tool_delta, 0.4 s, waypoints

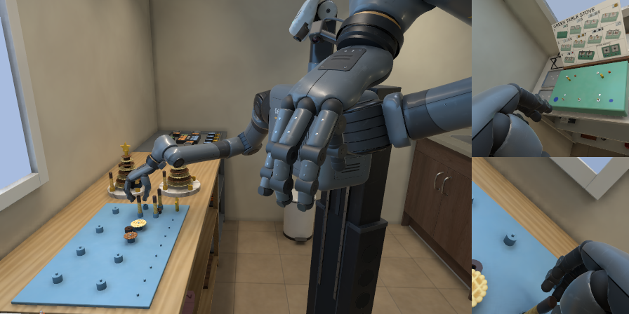R -361 505 1086, -4 100 -1, -99 -4 -9, 26, tips 17 25 124, 25 68 125, 6 67 125, -13 40 67. L 83 120 325, 0 100 0, 73 0 69, 96, tips 17 13 122, 29 -106 123, 6 -107 125, -18 -107 121. Base. Camera 596, 0 30 95, 100 -1 0

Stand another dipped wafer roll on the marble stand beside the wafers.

R500500501500500500485t500508500i500492500m500491500r500500499 L500501500 B500500500
